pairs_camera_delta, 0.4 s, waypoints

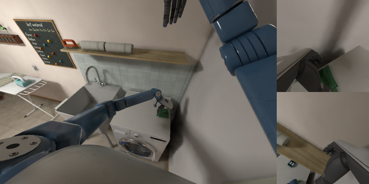R 167 -408 535, 0 75 66, 34 -62 70, 136, tips 21 -16 175, 30 148 177, 6 149 178, -18 150 173, -40 147 146. L 273 218 958, 1 74 67, -98 -11 14, 115, tips 22 2 176, 30 -135 178, 6 -135 178, -17 -135 173, -39 -137 151. Camera 868, 0 -75 -67

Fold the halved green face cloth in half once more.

R: position x=+0 y=+0 z=+0 rotation rx=+0.1 ry=+0.0 rz=+0.0 | L: position x=-8 y=+13 z=+10 rotation rx=+3.7 ry=+2.1 rz=-1.3 grip=-8 thumb thumb_x=+0 thumb_y=-4 thumb_z=+0 index index_x=+0 index_y=+4 index_z=+0 middle middle_x=+0 middle_y=+5 middle_z=+0 ring ring_x=+0 ring_y=+4 ring_z=+0 little little_x=+0 little_y=+4 little_z=+2
